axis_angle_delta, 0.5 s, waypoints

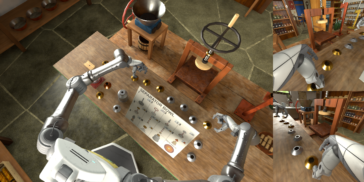R 635 -552 49, -19 46 -87, 93 36 -2, 38, tips 13 13 128, 16 88 128, 7 47 80, -11 44 71. L 752 47 65, -30 -38 -88, -82 57 3, 38, tips 13 -14 128, 16 -88 129, 7 -47 80, -11 -44 71. Base. Camera 173 -191 1155, 37 18 -91, 43 -90 0

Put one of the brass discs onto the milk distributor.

right position: 0.0 0.0 0.0; gripper: 3.8; thumb: 0.0 0.0 0.0; middle: 0.0 0.0 -0.1; ring: 0.0 0.0 -0.1
left position: 0.6 -3.6 -1.9; rotation: -0.33 0.07 0.94 4.4; gripper: 3.8; thumb: 0.0 0.0 0.0; index: 0.0 -0.1 0.0; middle: 0.0 0.0 0.0; ring: 0.0 0.0 0.0
